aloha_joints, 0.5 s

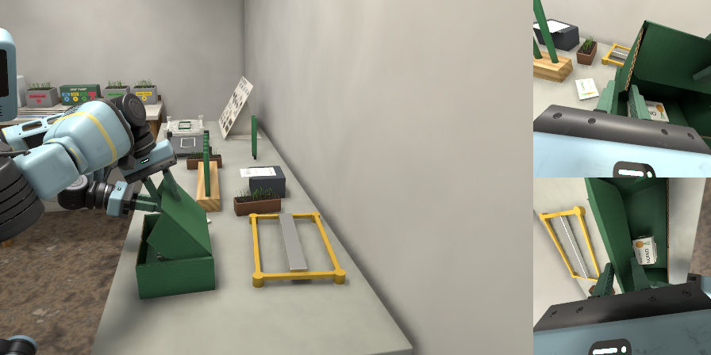R joints 144 13 -86 80 -94 92 -24, 616 -25 950, 36 0 -93, -93 -1 -36, 30. L joints 141 25 -112 126 -162 92 112, 588 81 887, 96 1 -26, 1 -100 1, 26. Torso joints 246. Base. Camera 691 -847 1307, 16 92 -36, 98 -17 0
[2.459, 0.444, -1.960, 2.200, -2.821, 1.607, 1.963, 0.24, 2.510, 0.223, -1.505, 1.399, -1.649, 1.607, -0.411, 0.27, 0.246, 0.000, 0.000, 0.000]

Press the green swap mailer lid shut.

[2.595, 0.563, -1.877, 2.413, -2.556, 1.617, 1.794, 0.24, 2.512, 0.267, -1.539, 1.550, -1.738, 1.549, -0.297, 0.27, 0.246, 0.000, 0.000, 0.000]
